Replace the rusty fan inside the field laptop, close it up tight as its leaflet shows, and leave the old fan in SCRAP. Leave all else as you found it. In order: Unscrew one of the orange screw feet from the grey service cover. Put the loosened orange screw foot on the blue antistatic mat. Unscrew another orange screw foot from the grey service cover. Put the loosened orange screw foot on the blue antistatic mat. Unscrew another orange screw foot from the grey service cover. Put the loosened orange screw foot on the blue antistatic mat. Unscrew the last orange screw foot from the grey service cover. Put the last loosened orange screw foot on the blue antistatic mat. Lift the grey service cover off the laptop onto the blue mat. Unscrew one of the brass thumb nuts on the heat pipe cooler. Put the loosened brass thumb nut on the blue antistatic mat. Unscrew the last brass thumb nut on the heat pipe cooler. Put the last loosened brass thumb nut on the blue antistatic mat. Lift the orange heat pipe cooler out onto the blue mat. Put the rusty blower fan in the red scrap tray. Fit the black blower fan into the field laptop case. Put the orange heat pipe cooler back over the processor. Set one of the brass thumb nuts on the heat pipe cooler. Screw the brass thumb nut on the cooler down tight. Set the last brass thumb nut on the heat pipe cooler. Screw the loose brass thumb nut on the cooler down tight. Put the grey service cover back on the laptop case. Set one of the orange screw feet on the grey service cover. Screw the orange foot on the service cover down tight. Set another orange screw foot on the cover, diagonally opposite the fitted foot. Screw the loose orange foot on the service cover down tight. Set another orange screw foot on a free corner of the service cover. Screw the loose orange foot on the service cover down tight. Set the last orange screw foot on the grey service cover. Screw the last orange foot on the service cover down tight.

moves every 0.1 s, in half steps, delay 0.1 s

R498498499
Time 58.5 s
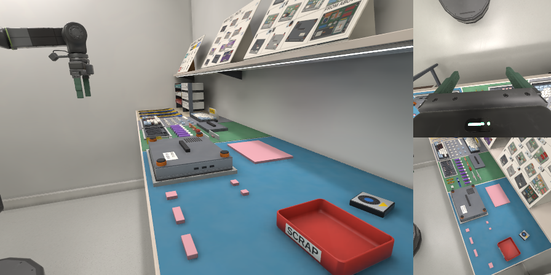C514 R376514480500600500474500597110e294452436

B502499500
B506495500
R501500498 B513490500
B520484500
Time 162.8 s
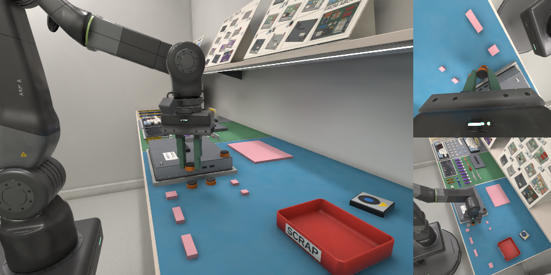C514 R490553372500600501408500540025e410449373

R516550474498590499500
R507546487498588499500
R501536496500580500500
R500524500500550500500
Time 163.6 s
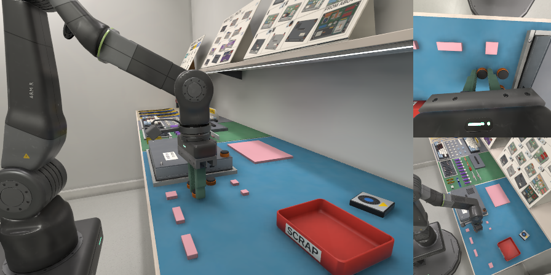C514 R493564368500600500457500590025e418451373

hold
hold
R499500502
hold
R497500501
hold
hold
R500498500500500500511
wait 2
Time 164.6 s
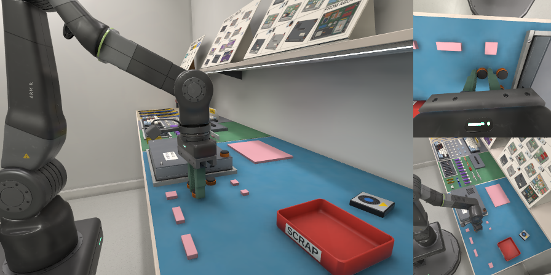C514 R493564368500600500457500590025e418451374

R497500501
R497498501500506500500
R499484502500530500500
R504468508500560500500
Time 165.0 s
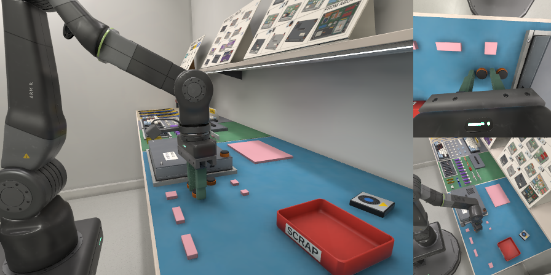C514 R492564368500600500460500592036e417451373

R515458529501580498500
R527456554500590500500
R540456578500594500500
R546456591500596500500
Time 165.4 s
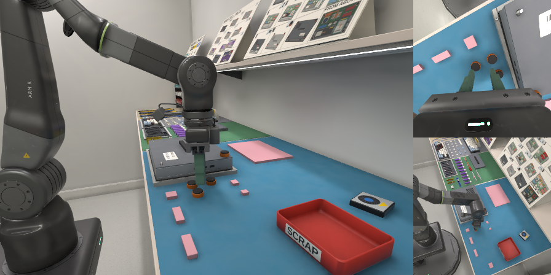C514 R497555376500600500519500598036e417451375

R546458591500596500500
R542464583500596500500
R538476573501594498500
R533490563501594498500
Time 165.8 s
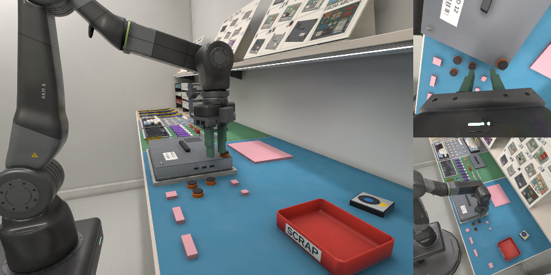C514 R506547395500600499578501563036e423452381

R521512542503596499500
R512530521503590499500
R502530505500562500500
R499520502500532500500
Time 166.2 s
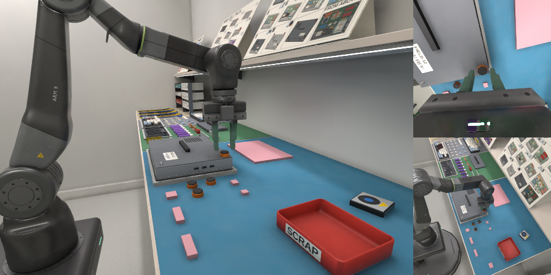C514 R511550403500600500600500503036e428454385

R498510499
hold
hold
hold
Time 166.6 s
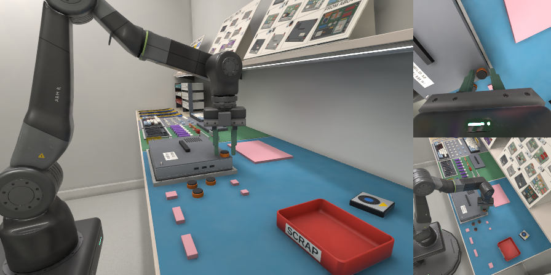C514 R511552403500600500600500494036e429455385

hold
R498498499500496500479
R498498499500482500500
R498500499501442498500
R498500499501402498500
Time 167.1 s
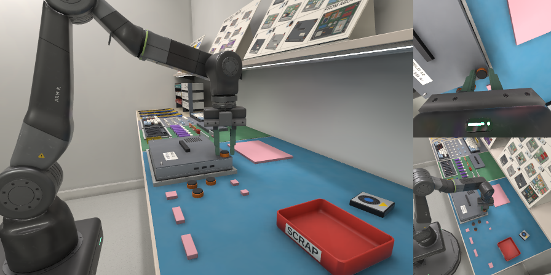C514 R510552403500600500599500513024e429454385

R500500500500382500500
R501500498500378500500
R503500499500378500500
R502500501500378500500
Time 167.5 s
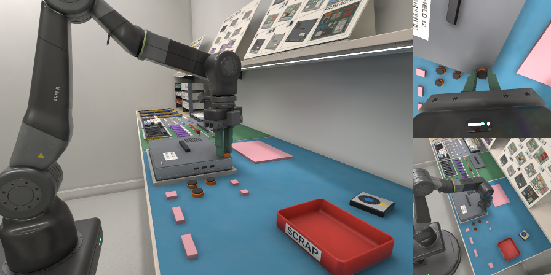C514 R510552402500600500553500585024e428454384

R502500501500378500500
R502498501500378500500
R502498501500378500500
R502498501500378500500
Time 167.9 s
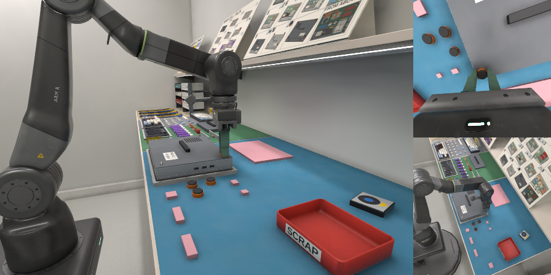C514 R510552402500600500467500594024e428454384

R501498503501378498500
R501498503501378498500
R501498503501378498500
R501498504500378500500
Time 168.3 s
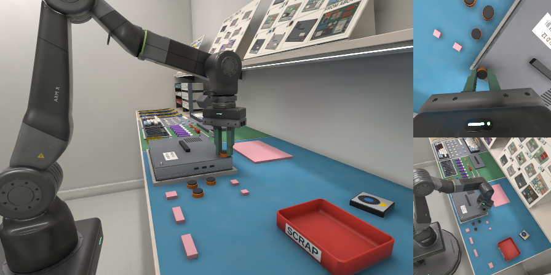C514 R510552402500600500406500534024e428454384

R501498504500378500500
R501498504502376501500
R499498504502376501500
R499498504502378501500
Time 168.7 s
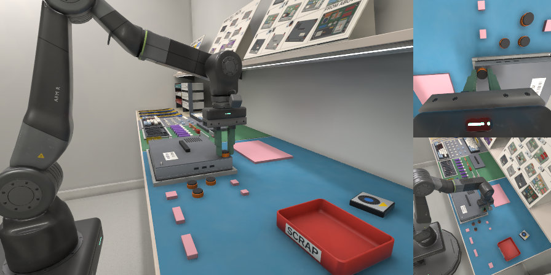C514 R511552402500600499415500447024e429454384

R499498504502378501500
R497498503502378501500
R497498503502378501500
R497498503500386500500
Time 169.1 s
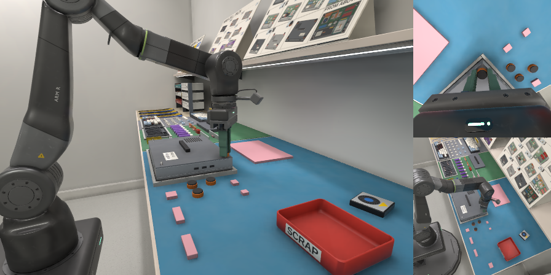C514 R511552402500600500488500401024e429454384

R495498502500428500500
R496498501500472500500
hold
hold
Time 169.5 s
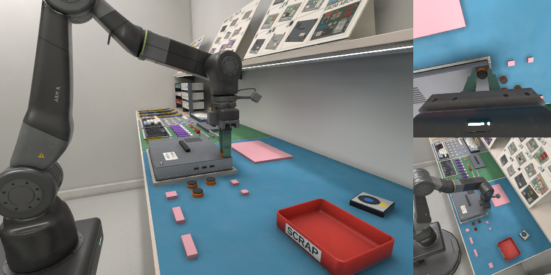C514 R511552402501600500522500402024e428454384

R498498499500500500500
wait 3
R497498501500508500510
R496498501499522502507
R496498501501560503500
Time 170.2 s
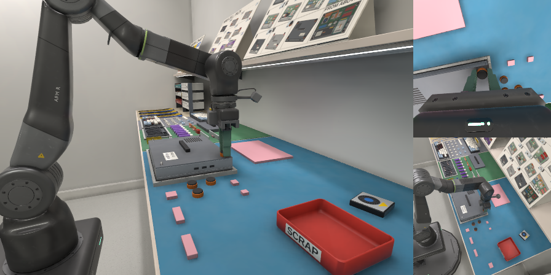C514 R511552402500600500515500401030e429454385

R497498501500600500500
R498500499500618500500
R498500499500622500500
R498500499500622500500
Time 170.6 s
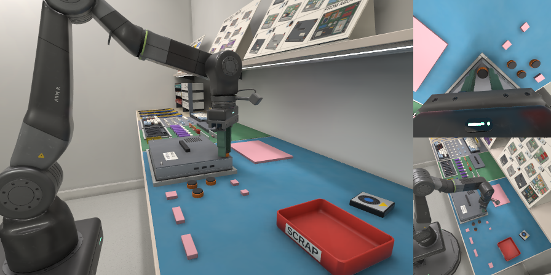C514 R511552402500600500440500420031e429454385

R498498499500622500500
R498498499500622500500
R498498499500622500500
R498500499500622500500
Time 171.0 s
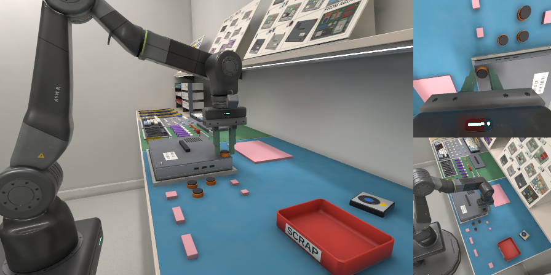C514 R511552402500600500400500497031e428454384

R498500499500622500500
R500500500500622500500
R500498500500622500500
R498498499500622500500
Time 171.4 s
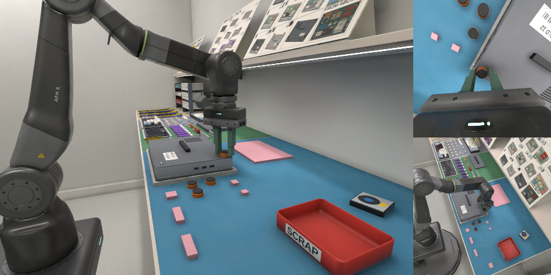C514 R511552403500600500436500577031e429454385

R498498499500622500500
R498500499500622500500
R498500499500622500500
R498498499500622500500
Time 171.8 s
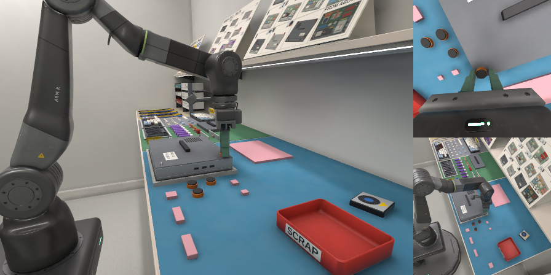C514 R511552402500600500520500598031e429454385

R498498499500622500500
R498498499500622500500
R498500499500622500500
R498500499500622500500
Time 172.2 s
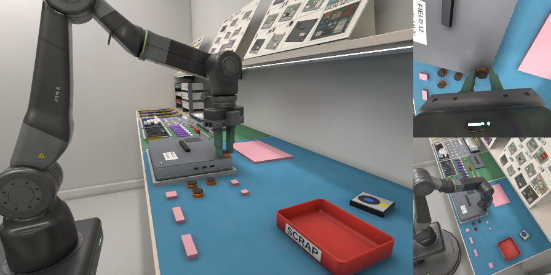C514 R511552402500600500589500546031e429454385

R498498499500622500500
R498498499501622498500
R500498500501622498500
R498498499500622500500
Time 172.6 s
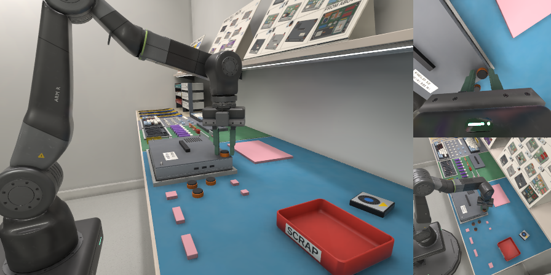C514 R511552403500600500591500459031e428454384

R498498499500614500500
R498500499500572500500
R498500499500526500500
hold
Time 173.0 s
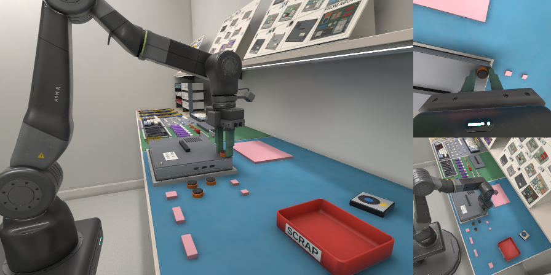C514 R510552402500600500557500418031e429454385

hold
R500498500500494500489
R500498500500480500500
R498498499500440500500
R498498499500402500500
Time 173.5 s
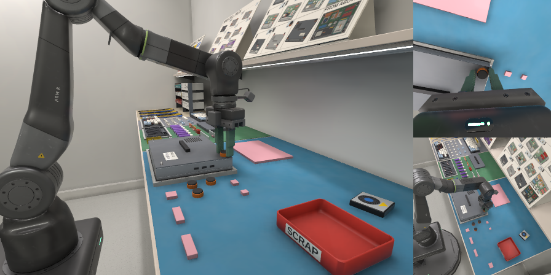C514 R511552402500600500566500425024e429454385

R498498499500382500500
R498498499500378500500
R498498499500378500500
R499498497500378500500
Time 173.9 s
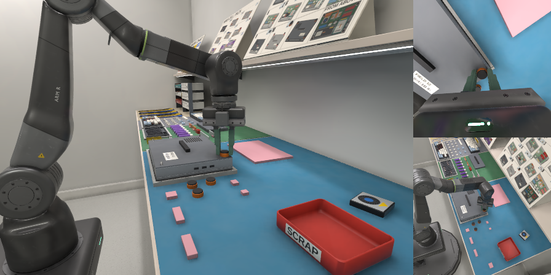C514 R511552403500600500600500500024e429454385

R499498497500378500500
R501498498500378500500
R501498498500378500500
R501498498500378500500
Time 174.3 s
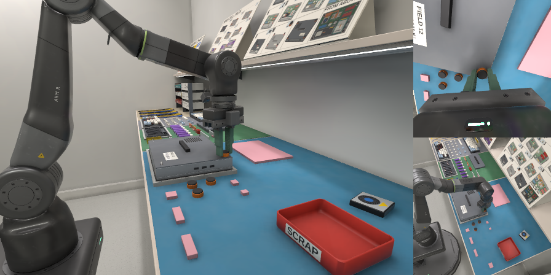C514 R510552402500600500562500578024e428454384

R501498498500378500500
R503498499500378500500
R502498501500378500500
R502498501500378500500
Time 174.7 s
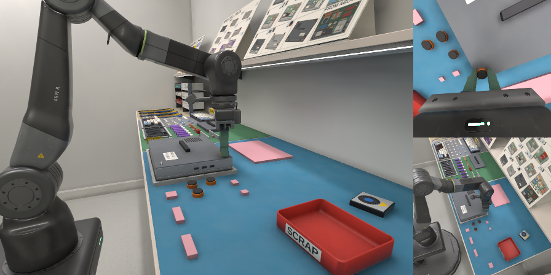C514 R510552402500600500478500597024e428454384

R502498501501378498500
R502498501501378498500
R501498503500378500500
R501498503500378500500
